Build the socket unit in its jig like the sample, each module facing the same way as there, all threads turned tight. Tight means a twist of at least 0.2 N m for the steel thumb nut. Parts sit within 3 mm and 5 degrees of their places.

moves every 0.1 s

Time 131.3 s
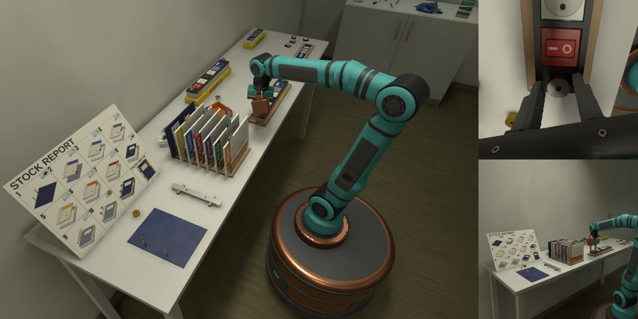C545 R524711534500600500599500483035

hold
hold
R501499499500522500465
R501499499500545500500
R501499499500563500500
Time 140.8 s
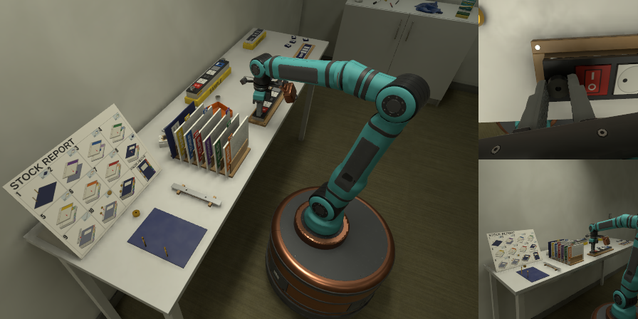C545 R524712534500600500526500597024

R500499499500533500500
hold
hold
hold
hold
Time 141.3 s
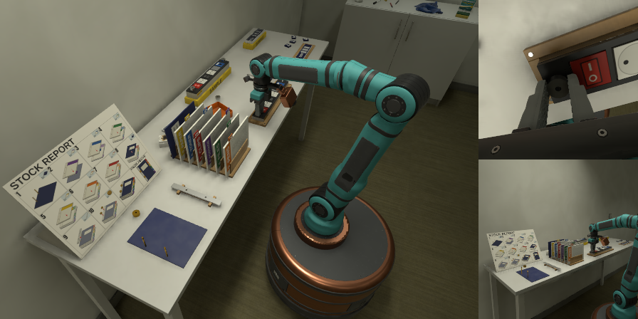C545 R524712534500600500553500585024

R501499499500477500511
R501499499500454500500
R501499499500436500500
R501499500500431500500
R500499500500430500500
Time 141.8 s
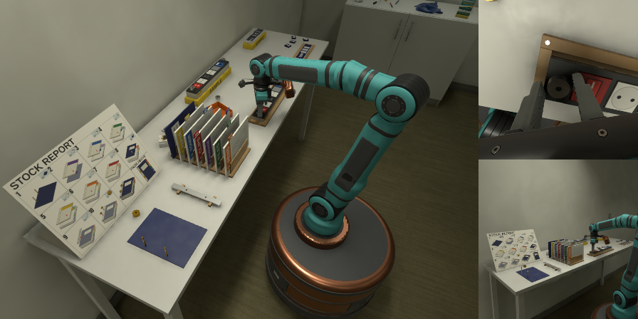C545 R524712534500600500486500599035

R500499500500430500500
R501498499500429500500
R501498499500429500500
R501499499500429501500
R501499499500430501500
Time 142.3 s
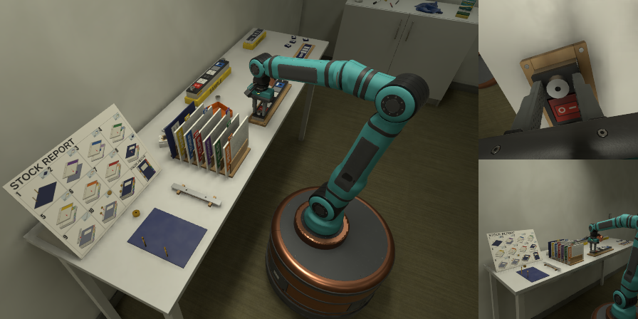C545 R524712534500600500409501540035

R501499500500430501500
R501499500500430501500
R501499500500429500500
R501499499500429500500
R501499499500429501500
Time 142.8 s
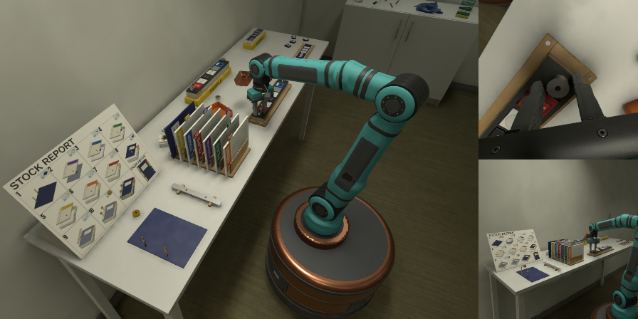C545 R524712534501600500417501444035

R501499499500430501500
R501499500500430501500
R501499500500430500500
R500499500499429500500
R500499499499429500500
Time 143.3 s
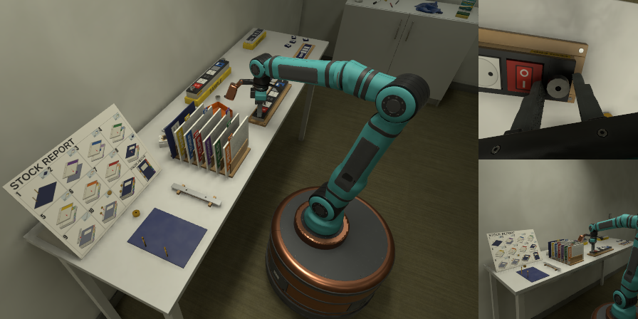C545 R524712534500600500504500400035

R501499499499429500500
R501499499500430500500
R501499500500430500500
R501499500500430500500
R501499500499431500500
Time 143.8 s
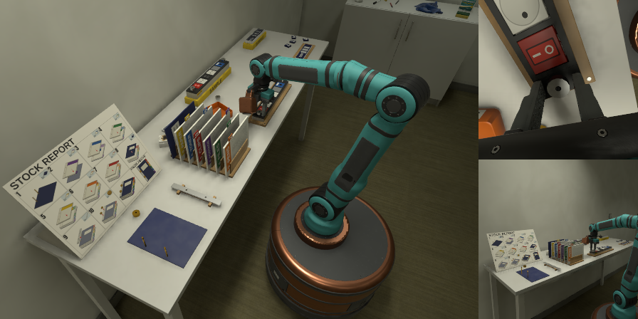C545 R524712534500600500587500450035

R501499499499448500500
R500499499500469500500
hold
hold
R501499500
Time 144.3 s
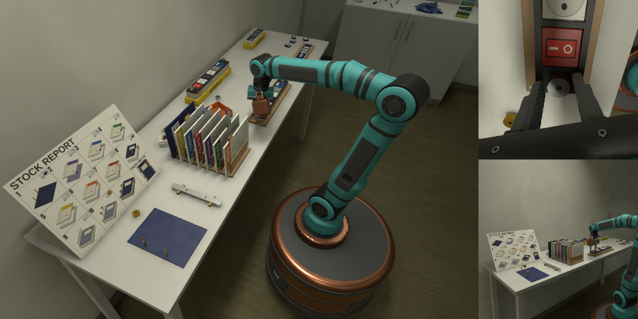C545 R524712534500600500599500485035

hold
R501499500500509500465
R501499499500530500500
R501499499500550500500
R501499499500564500500
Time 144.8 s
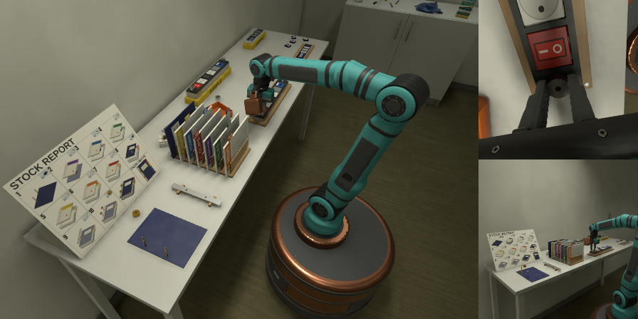C545 R524712534500600500587500452024

R501499499500569500500
R501500499500570500500
R501500499500570500500
R501500499500570500500
R501500499500571500500
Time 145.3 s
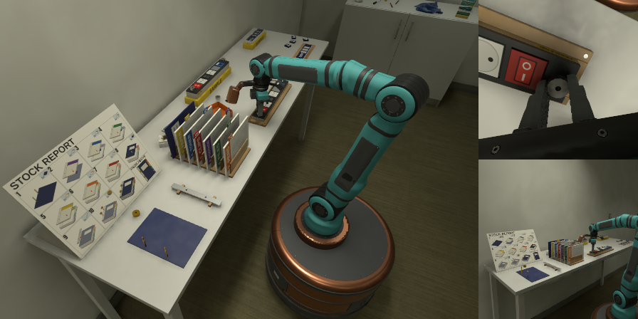C545 R524712534500600500506500400023

R501500499500571500500
R501500499501571500500
R501500499501571500500
R501500499501571500500
R501500499500570500500
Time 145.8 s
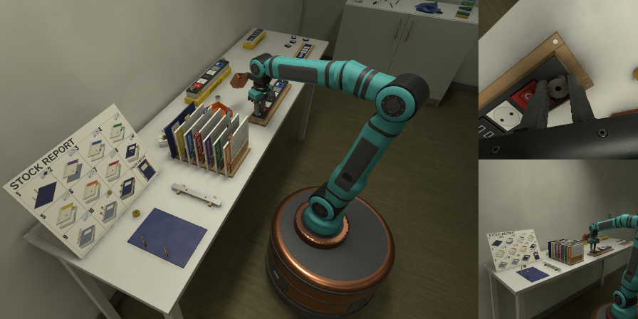C545 R524712534500600500425500434023

R501500499500570499500
R501500499500570499500
R501500499500571499500
R501500499500571499500
R501500499500571499500
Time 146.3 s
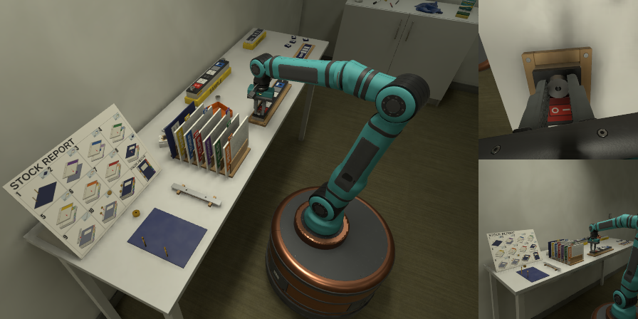C545 R524712534499600500408500539023

R501500499500570499500
R501500499500570499500
R501500499500571499500
R501500499500571499500
R501500499500571499500
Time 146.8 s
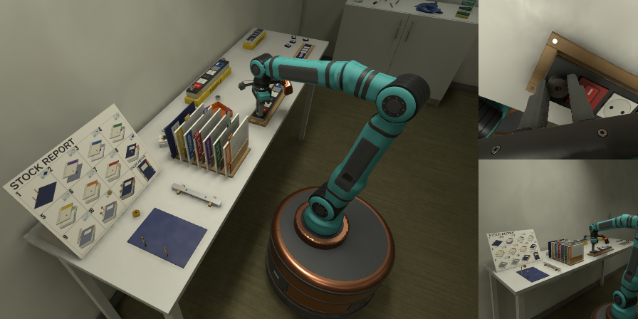C545 R524712534500600500484500599023

R500500499499570499500
R500500499499565500500
R500500499499546500500
hold
hold
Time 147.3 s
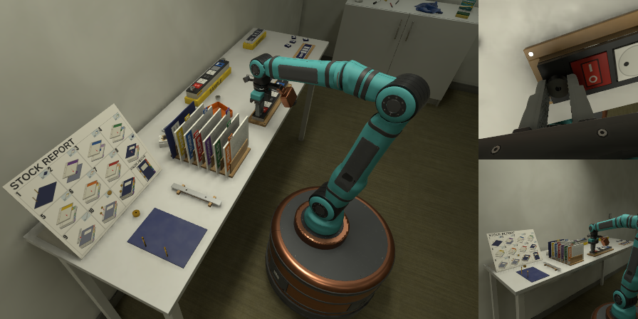C545 R524712534500600500550500586023

hold
hold
R501499499500496500512
R501499499500477500500
R501499499499455500500
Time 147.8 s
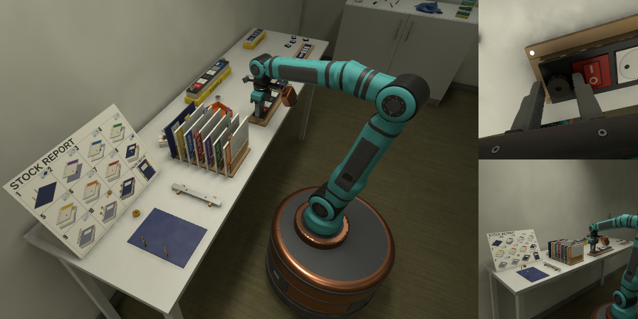C545 R524712534500600500547500588035

R501498500499439500500
R500498500500432500500
R500499500500430500500
R501499499500429500500
R501499499500429500500
